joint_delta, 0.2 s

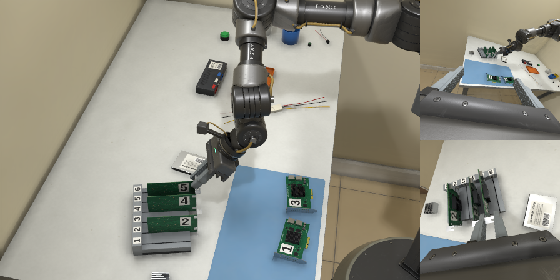R joints 97 51 -122 106 -59 -41 -1, 585 -449 87, 53 -33 -78, -59 -80 -7, 17. L joints 53 45 -32 130 -59 -3 -83, 487 103 318, 33 -88 -35, -91 -39 13, 110. Torso joints 735. Camera 1195 283 1178, -47 -53 -71, -75 66 1

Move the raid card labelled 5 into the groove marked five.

R491499499495510494494492
